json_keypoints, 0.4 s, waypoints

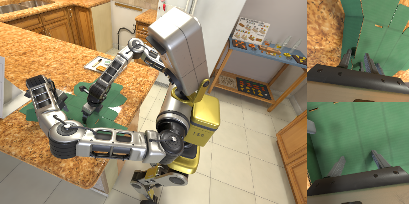R 477 49 17, 36 -2 -93, -6 -100 0, 80. L 561 135 71, -1 -18 -98, -6 -98 18, 40. Base. Camera 77 496 677, 11 -71 -69, -95 -28 13
{"right": {"points": [433.7, 51.9, 129.3, 479.7, 99.3, 17.4, 473.8, -0.5, 17.3]}, "left": {"points": [562.9, 156.7, 189.3, 559.8, 105.3, 76.8, 563.2, 163.8, 65.8]}, "base": [0.0, 0.0, 0.000]}

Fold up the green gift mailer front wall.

{"right": {"points": [435.9, 51.4, 138.2, 479.9, 99.0, 25.5, 474.0, -0.8, 25.4]}, "left": {"points": [572.5, 171.7, 177.1, 572.4, 167.4, 56.7, 573.6, 187.4, 57.7]}, "base": [0.0, 0.2, 0.000]}
